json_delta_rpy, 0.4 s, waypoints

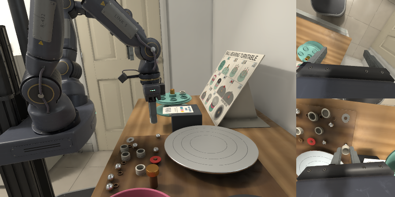R 399 -261 92, 0 0 -100, 11 99 0, 25. L 402 263 267, 0 0 -100, 0 100 0, 110. Base. Camera 282 -843 329, 17 95 -28, 98 -20 -8

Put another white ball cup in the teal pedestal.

{"right": {"position": {"x": 95.8, "y": 110.1, "z": 33.0}, "rotation": {"roll": 0.1, "pitch": 0.1, "yaw": 0.0}, "grip": 0.00}, "left": {"position": {"x": 0.4, "y": 0.2, "z": -0.1}, "rotation": {"roll": -0.1, "pitch": 0.0, "yaw": 0.0}}, "base": {"forward": -0.1, "left": -0.1, "turn_left": 0.0}}
